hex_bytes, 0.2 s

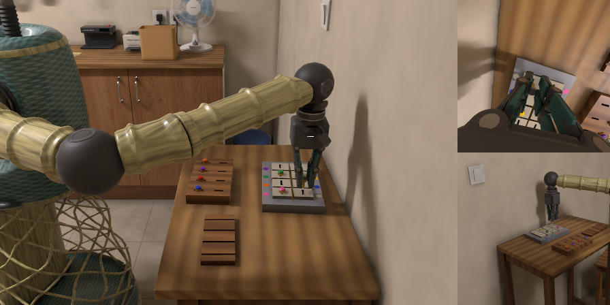R 181 485 844, 0 100 0, -100 0 5, 14. Camera 571, 0 45 89, 100 0 0

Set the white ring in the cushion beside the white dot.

7F67F58787FB7FE815EC3
